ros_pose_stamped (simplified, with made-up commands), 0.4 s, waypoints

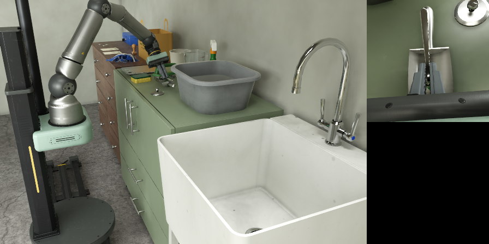R 554 119 909, 18 -59 -79, -98 -4 -20, 5. Base. Camera -34 -1522 1376, 36 85 -39, 92 -39 0
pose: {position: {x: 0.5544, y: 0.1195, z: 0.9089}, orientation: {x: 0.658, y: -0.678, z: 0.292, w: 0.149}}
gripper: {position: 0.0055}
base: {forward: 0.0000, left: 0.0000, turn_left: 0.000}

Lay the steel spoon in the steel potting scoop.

pose: {position: {x: 0.5544, y: 0.1195, z: 0.8989}, orientation: {x: 0.661, y: -0.675, z: 0.292, w: 0.147}}
gripper: {position: 0.0000}
